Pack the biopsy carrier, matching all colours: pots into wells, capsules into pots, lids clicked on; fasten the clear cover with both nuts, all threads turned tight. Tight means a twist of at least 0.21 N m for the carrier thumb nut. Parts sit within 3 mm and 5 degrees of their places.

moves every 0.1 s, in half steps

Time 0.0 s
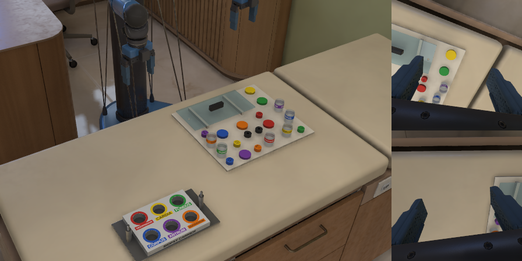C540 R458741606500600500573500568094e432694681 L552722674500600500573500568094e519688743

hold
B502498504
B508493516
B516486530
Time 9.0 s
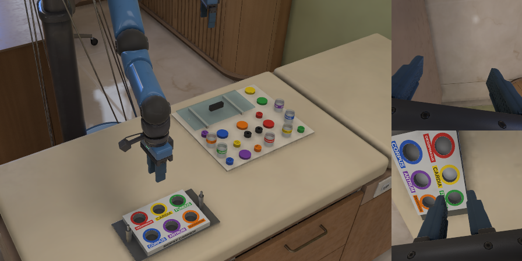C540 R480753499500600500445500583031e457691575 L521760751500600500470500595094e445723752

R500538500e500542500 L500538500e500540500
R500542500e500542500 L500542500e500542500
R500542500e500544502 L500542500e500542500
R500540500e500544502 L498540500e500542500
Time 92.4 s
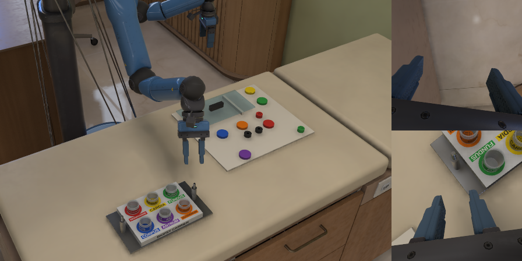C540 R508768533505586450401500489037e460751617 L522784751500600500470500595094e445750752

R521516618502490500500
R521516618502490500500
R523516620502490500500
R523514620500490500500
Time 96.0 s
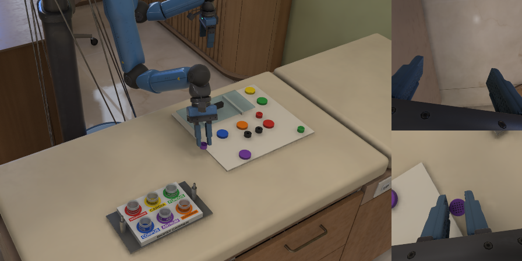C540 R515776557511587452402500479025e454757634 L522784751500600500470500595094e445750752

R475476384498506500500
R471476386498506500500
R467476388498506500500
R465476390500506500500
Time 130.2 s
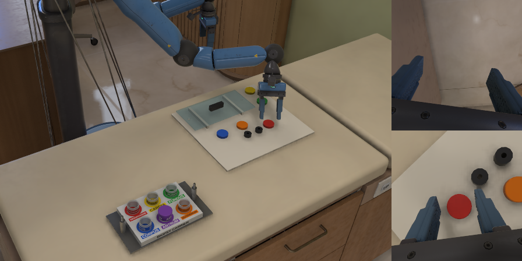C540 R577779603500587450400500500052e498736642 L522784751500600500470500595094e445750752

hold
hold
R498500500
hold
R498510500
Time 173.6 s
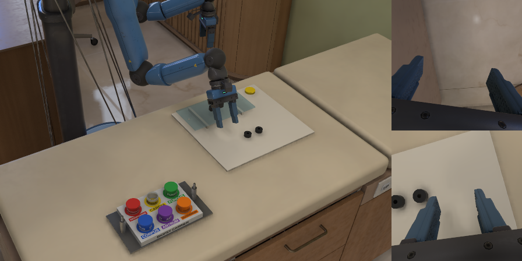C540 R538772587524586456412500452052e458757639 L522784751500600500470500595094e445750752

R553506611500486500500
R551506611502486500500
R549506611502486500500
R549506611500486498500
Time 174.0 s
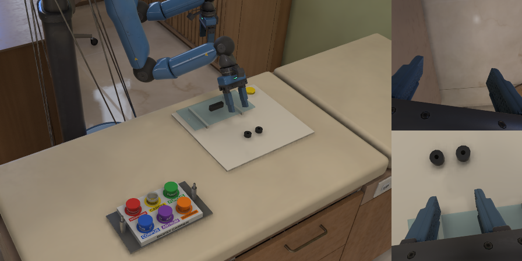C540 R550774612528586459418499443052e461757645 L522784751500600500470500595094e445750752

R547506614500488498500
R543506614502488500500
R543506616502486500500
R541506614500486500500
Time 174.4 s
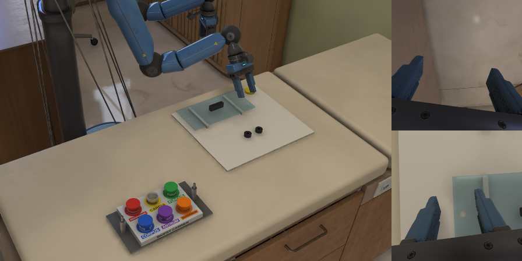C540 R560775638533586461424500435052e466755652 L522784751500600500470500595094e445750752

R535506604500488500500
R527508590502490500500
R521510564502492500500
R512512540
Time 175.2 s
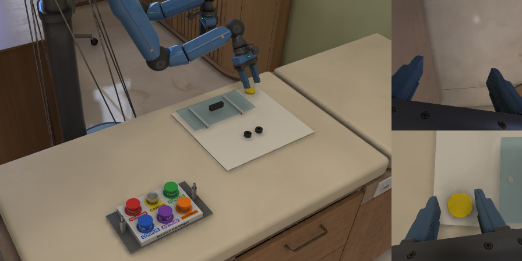C540 R566779657535586464429499430052e472752659 L522784751500600500470500595094e445750752

hold
hold
hold
R498500498
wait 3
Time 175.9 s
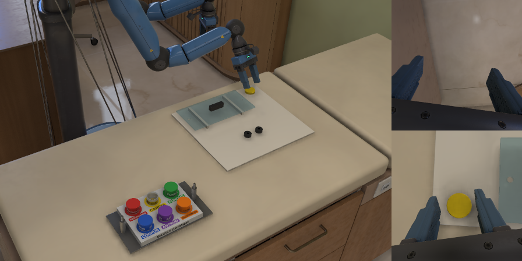C540 R566779657535586464429500430052e471752659 L522784751500600500470500595094e445750752

R502516498
R502532496
R500528496
R500516500
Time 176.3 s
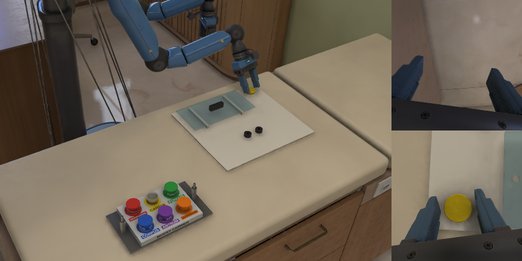C540 R566784656535586464429499430052e470753658 L522784751500600500470500595094e445750752

R500506500
R500502500
hold
R500500500502500500460
R500498500500500500460
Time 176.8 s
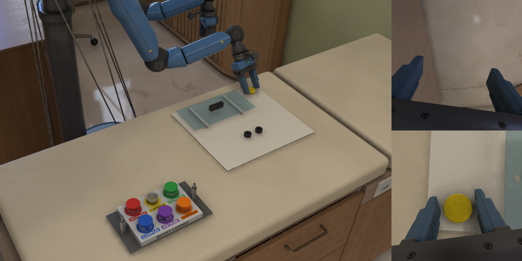C540 R566785656535587464429500430052e470753658 L522784751500600500470500595094e445750752

R500498500500500500460
hold
R500500500500500500460
R500500500500500500490
R498500500500500500490
R498500500500500500490
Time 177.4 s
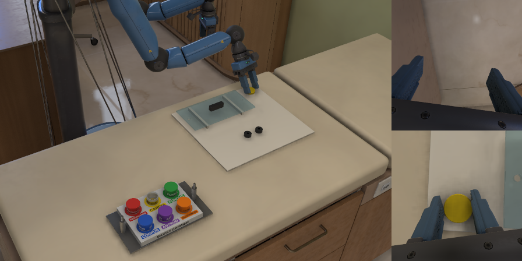C540 R566785656535587464429500430041e470753658 L522784751500600500470500595094e445750752

hold
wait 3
R498478494
R494458482500502500500
R481458448500508500500
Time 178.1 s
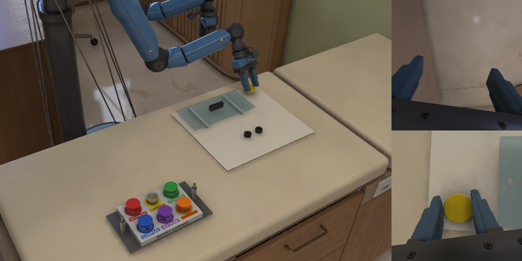C540 R565780655535587464429500430041e470753658 L522784751500600500470500595094e445750752

R467468416500514500500
R457480396500518500500
R453490386498518502500
R451494385498518502500
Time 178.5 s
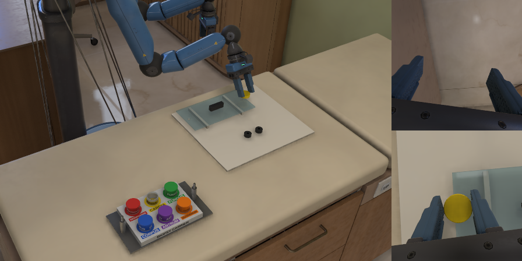C540 R557776633530587460421500439041e465755651 L521784751500600500470500595094e445750752

R449494389498518500500
R447494389496518500500
R447494389496518500500
R447494389496518500500
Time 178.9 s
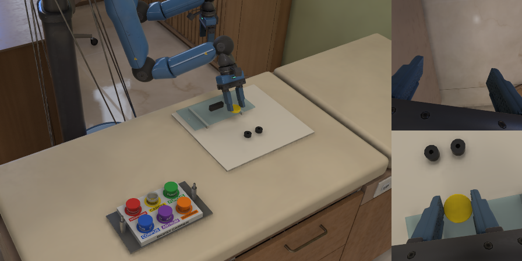C540 R545774608524586456413499450041e459757646 L522784751500600500470500595094e445750752

R445494389496518502500
R443494391496518502500
R441492391496518500500
R439492393496518500500
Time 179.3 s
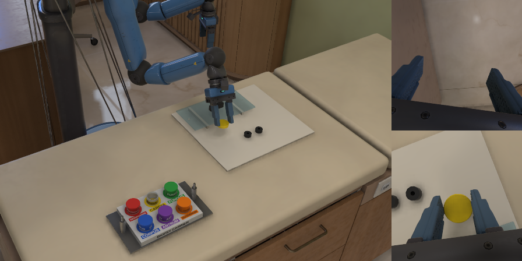C540 R532773583517585451407498463041e456758641 L522784751500600500470500595094e445750752

R439492393496518500500
R439492393496518500500
R437492395494518498500
R435492395494518498500
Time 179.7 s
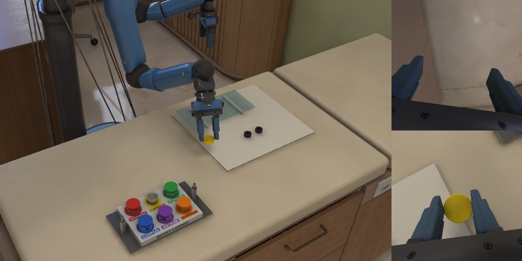C540 R518772559511584447403498476041e455757635 L522784751500600500470500595094e445750752

R433492395494516500500
R433492397494516500500
R431494399494518498500
R431492399494518498500
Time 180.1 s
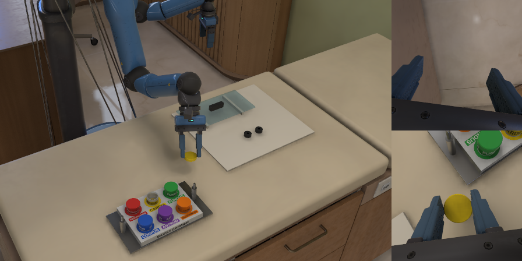C540 R503770536505582443401498489041e454755626 L522784751500600500470500595094e445750752

R429492399494516498500
R427492399494516498500
R429492403494516498500
R435494413494516498500
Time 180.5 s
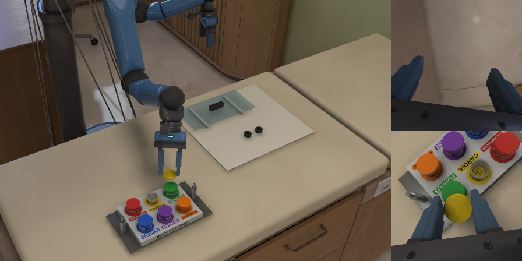C540 R486769514498580439400499502041e453752616 L522784751500600500470500595094e445750752

R443500427494514498500
R457508448496508500500
R474512466498504500500
R490512484
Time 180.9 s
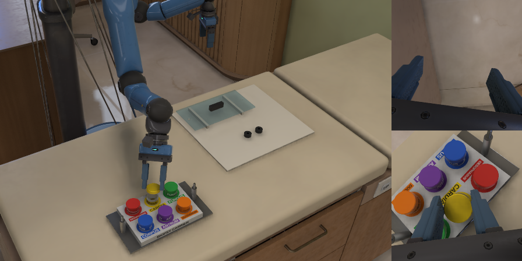C540 R476770502494578438400500509041e452749609 L521784751500600500470500595094e445750752

R498508494
hold
hold
hold
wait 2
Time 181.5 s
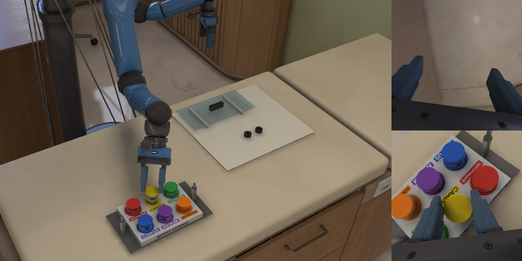C540 R476771501494578437400500509041e452749609 L521784751500600500470500595094e445750752

R502500502
hold
hold
hold
R498508500
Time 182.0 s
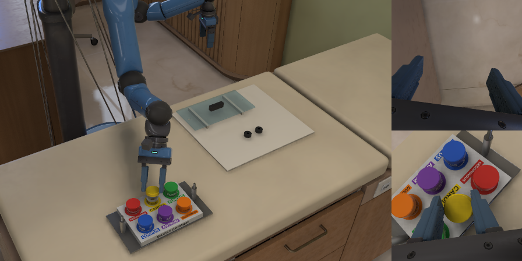C540 R476771501494578438400500509041e452749609 L522784751500600500470500595094e445750752

R498514498
R498510494
R498504490
R500506492510500498500
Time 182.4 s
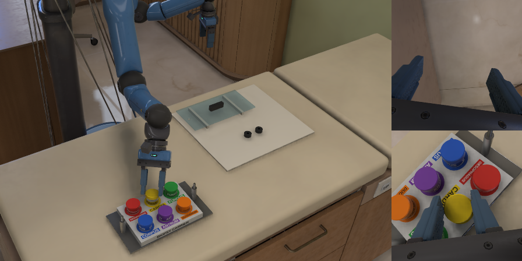C540 R476774500494578438400500509041e451749609 L522784751500600500470500595094e445750752

R500510498522500498500
R500512500522500500500
R500514500514500500500
R498520502
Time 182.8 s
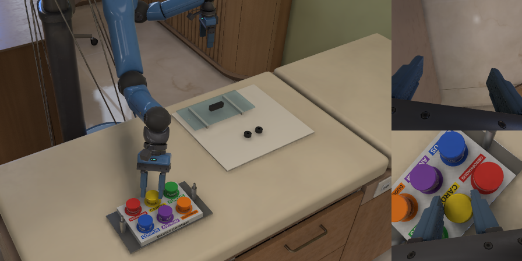C540 R476775499495586449400500509041e453745602 L521784751500600500470500595094e445750752

R498530504504500500500
R500530504504500500500
hold
hold
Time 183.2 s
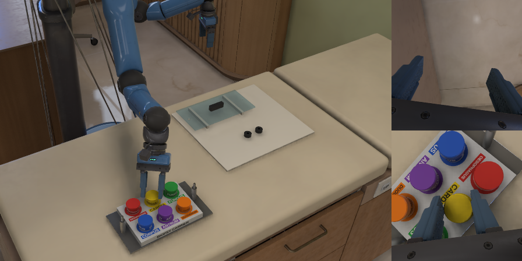C540 R476776500496585448400500509041e453745603 L521784751500600500470500595094e445750752

R500534504
R500536502
hold
hold
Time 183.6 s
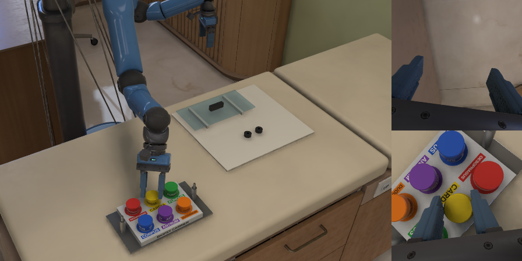C540 R476776500496585448400500509041e453745603 L521784751500600500470500595094e445750752

hold
R500524502
R500512502
R500506502
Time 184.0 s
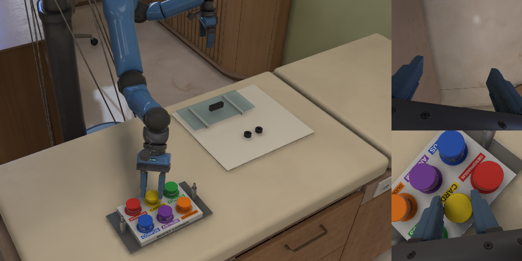C540 R476776500495586449400500509041e453745602 L521784751500600500470500595094e445750752

R500500502502500500511
hold
hold
hold
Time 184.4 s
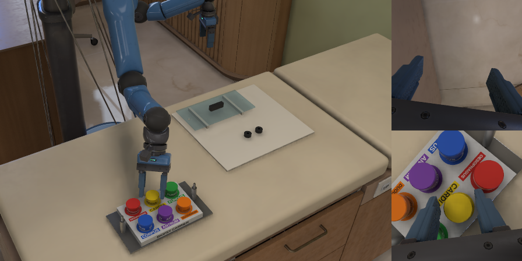C540 R476776500495586449400500509052e453745602 L521784751500600500470500595094e445750752

hold
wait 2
R500472502
R498446502
R500444500
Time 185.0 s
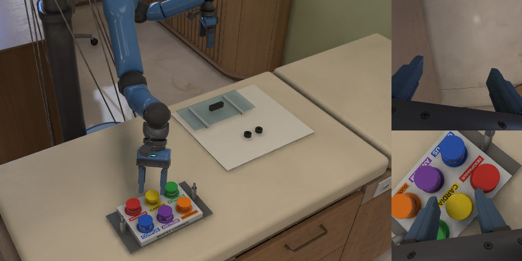C540 R476770500495586449400500509052e453745601 L522784751500600500470500595094e445750752

R500458498
R500478500
hold
hold
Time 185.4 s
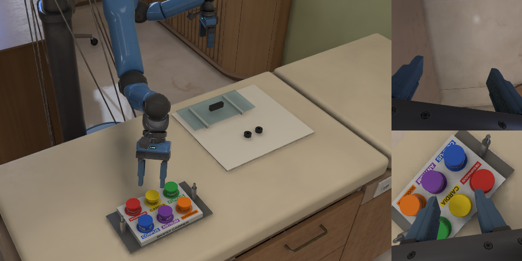C540 R476764500495586450400500509052e454743600 L522784751500600500470500595094e445750752

hold
B497500500
B488497500
B475494500
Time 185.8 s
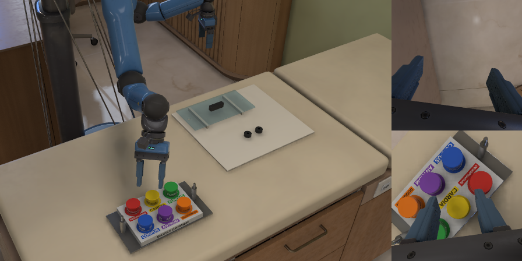C540 R474764499495586449400499509052e452743599 L519784750500600500470500595094e444750751

B462491500
B452489500
B445487500
B444487500
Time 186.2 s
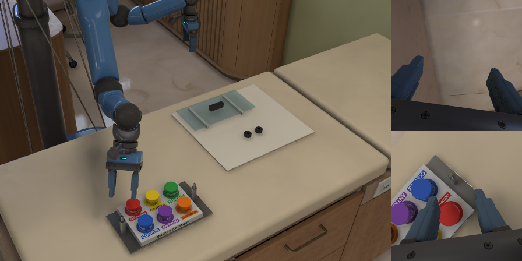C540 R453764487495586450400500509052e434743588 L499783737500600500470500595094e426750740

B445487500
B450489501
B458490501
B468492500
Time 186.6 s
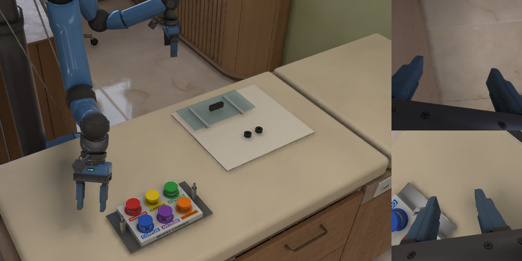C540 R434764475496586450400500509052e414743576 L480783726500600500470500595094e406750728

B479495499
hold
hold
hold
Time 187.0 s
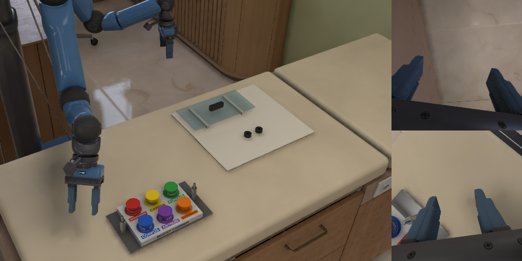C540 R432764474496586450400500509052e409743573 L477784724500600500470500595094e401750725

hold
hold
hold
hold
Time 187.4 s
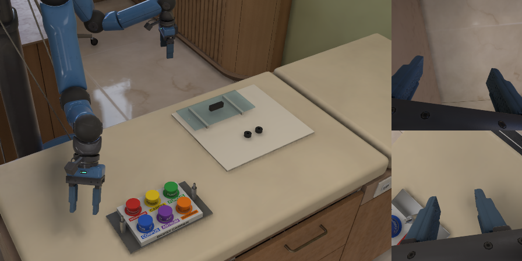C540 R431764474496586450400500509052e409743573 L477783724500600500470500595094e401750725

hold
hold
hold
R514492512502510494480
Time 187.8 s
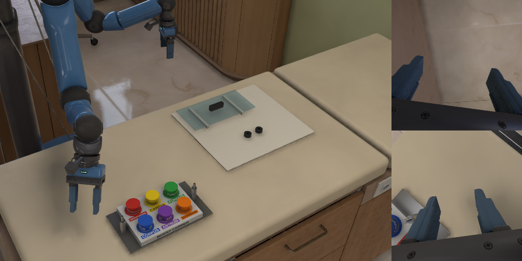C540 R432764474495586450401501510052e409743573 L477784724500600500470500595094e401750725

R530486526504520486500
R552490543506536474500
R573498559510550466500
R581502569512558462500
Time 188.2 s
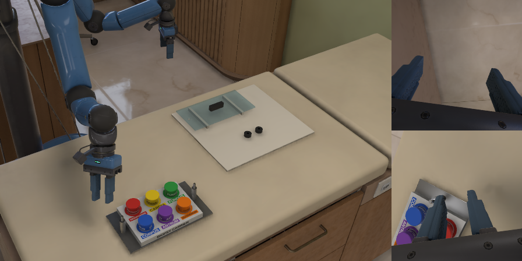C540 R445762485500589455411520540032e413744576 L477784724500600500470500595094e401750725

R583504575514562460500
R581506579516566462500
R579504579518566462500
R577504581520566464500
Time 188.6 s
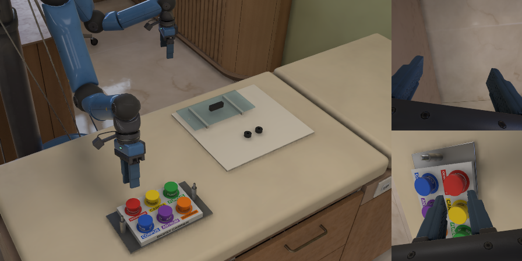C540 R463764503507593465450534580032e419745581 L477784724500600500470500595094e401750725

R577506583522566466500
R575504583524566468500
R573504585526568470500
R569504587526568474500
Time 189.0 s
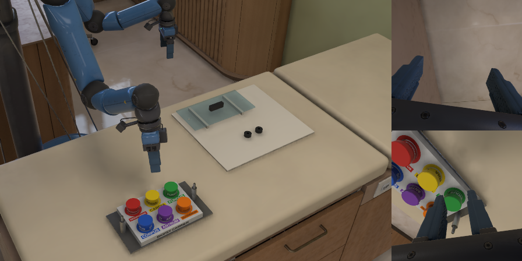C540 R480765522514596476504523597032e424746587 L477784724500600500470500595094e401750725

R567504589526568476500
R567502591528568476500
R565502593530568478500
R561504595532568482500
